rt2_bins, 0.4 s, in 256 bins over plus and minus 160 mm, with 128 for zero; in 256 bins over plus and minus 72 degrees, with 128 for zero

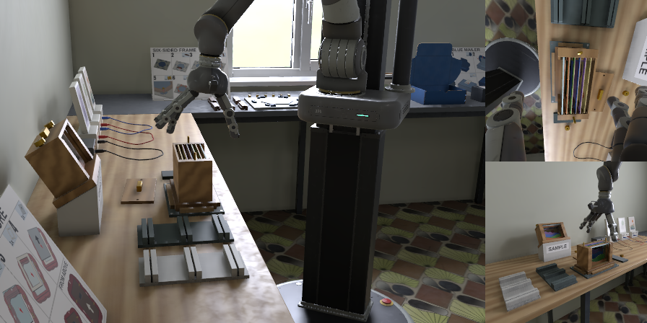R 322 -321 210, 6 -9 -99, 54 -84 10, 152, tips 0 -92 177, 30 121 160, 0 90 178, -30 123 159. Base. Camera 1735 382 596, -88 -36 -29, -39 92 2

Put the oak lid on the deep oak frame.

0 131 105 139 128 128 128 32 128 140 128 128 128 128 128 117 128 128 128 128 128 128 128
